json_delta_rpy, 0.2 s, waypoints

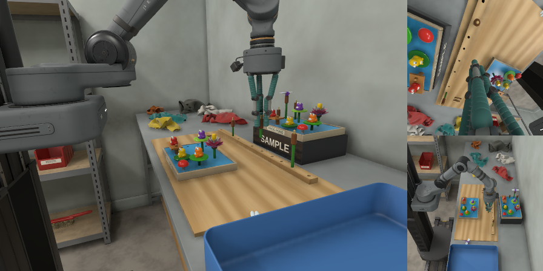R 579 -38 137, 1 0 -100, -36 -93 0, 13. Base. Camera 219 -595 279, 30 92 -26, 95 -32 -5

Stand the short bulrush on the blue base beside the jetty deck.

{"arm": {"position": {"x": -35.1, "y": 40.8, "z": -0.7}, "rotation": {"roll": 0.1, "pitch": 0.6, "yaw": 0.2}, "grip": 0.06}}
